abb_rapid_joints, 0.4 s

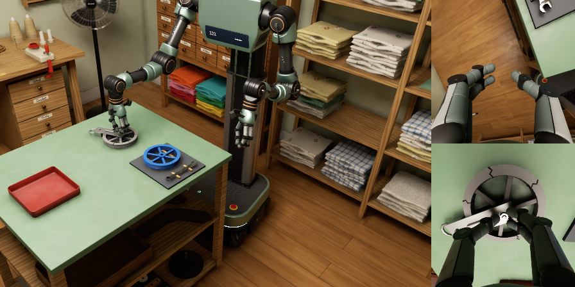R joints 28 7 68 6 -96 -89, 563 -296 55, 0 -1 -100, 6 100 -1, 10, tips 0 -14 145, 12 13 147, -12 13 146. L joints -8 12 125 10 -95 60, 441 272 137, 37 0 -93, -56 -80 -23, 27, tips 0 23 145, 12 -22 147, -12 -22 147. Torso joints 786. Base. Camera 1717 908 1087, -71 -42 -56, -53 85 4
T_ROB_R: MoveAbsJ [27.5,7.0,68.3,5.9,-95.7,-89.2], vmax, fine, tool0;
T_ROB_R: g_MoveTo 10.2;
T_ROB_R: Set_thumb [0.0,-14.1,145.0];
T_ROB_R: Set_index [11.5,13.1,146.6];
T_ROB_R: Set_middle [-11.5,13.3,146.4];
T_ROB_L: MoveAbsJ [-7.7,11.9,124.9,10.3,-94.5,59.9], vmax, fine, tool0;
T_ROB_L: g_MoveTo 27.2;
T_ROB_L: Set_thumb [0.0,22.8,145.2];
T_ROB_L: Set_index [11.5,-21.6,146.6];
T_ROB_L: Set_middle [-11.5,-21.6,146.6];
Set_torso [786.4];
Set_base [0.0,0.0,0.0];

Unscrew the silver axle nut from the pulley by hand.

T_ROB_R: MoveAbsJ [27.1,7.0,69.0,5.9,-95.9,-35.6], vmax, fine, tool0;
T_ROB_R: g_MoveTo 12.9;
T_ROB_R: Set_thumb [0.0,-15.7,145.0];
T_ROB_R: Set_index [11.5,14.3,146.6];
T_ROB_R: Set_middle [-11.5,13.7,146.4];
T_ROB_L: g_MoveTo 27.6;
T_ROB_L: Set_thumb [0.0,23.1,145.3];
T_ROB_L: Set_index [11.5,-22.1,146.3];
T_ROB_L: Set_middle [-11.5,-22.1,146.3];
Set_base [-0.1,0.1,0.0];
